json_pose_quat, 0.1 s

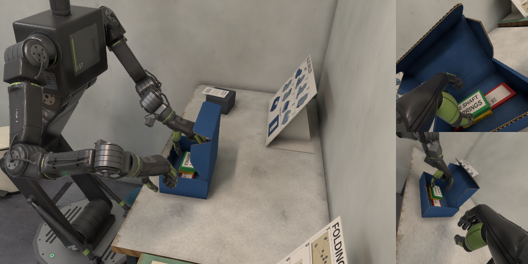R 508 -313 920, 17 22 -96, 53 81 27, 20, tips 15 29 124, 21 64 125, 4 64 126, -12 65 121, -28 67 109. L 510 -47 865, 21 1 -98, -97 -12 -21, 66, tips 15 -6 124, 24 -87 126, 7 -87 126, -10 -40 62, -22 -40 55. Base. Camera 849 -1096 1614, -25 82 -52, 95 31 4
{"right": {"position": [0.508, -0.313, 0.920], "rotation": [0.049, 0.283, 0.949, 0.128], "gripper": 0.020, "thumb": [0.015, 0.029, 0.124], "index": [0.021, 0.064, 0.125], "middle": [0.004, 0.064, 0.126], "ring": [-0.012, 0.065, 0.121], "little": [-0.028, 0.067, 0.109]}, "left": {"position": [0.510, -0.047, 0.865], "rotation": [0.074, -0.743, 0.661, -0.076], "gripper": 0.066, "thumb": [0.015, -0.006, 0.124], "index": [0.024, -0.087, 0.126], "middle": [0.007, -0.087, 0.126], "ring": [-0.010, -0.040, 0.062], "little": [-0.022, -0.040, 0.055]}, "base": [0.000, 0.000, 0.000]}

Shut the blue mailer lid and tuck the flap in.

{"right": {"position": [0.508, -0.314, 0.920], "rotation": [0.050, 0.283, 0.949, 0.128], "gripper": 0.019, "thumb": [0.015, 0.029, 0.125], "index": [0.021, 0.064, 0.126]}, "left": {"position": [0.510, -0.047, 0.866], "rotation": [0.076, -0.746, 0.657, -0.077], "middle": [0.007, -0.088, 0.126], "ring": [-0.010, -0.040, 0.064], "little": [-0.021, -0.039, 0.058]}}
